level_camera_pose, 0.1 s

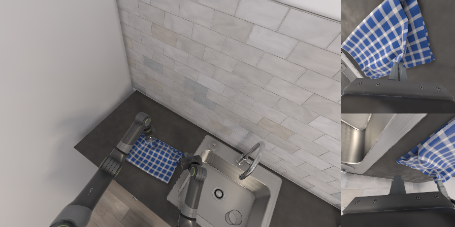R 152 1012 388, -17 68 71, -97 0 -23, 0. L -69 1017 480, 17 98 -13, -42 19 89, 2. Camera 1267, 5 83 56, 100 -6 0
R538753347483568571403500477000 L483754370517598487458519589002

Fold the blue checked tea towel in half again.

L482755372514599494452512587000
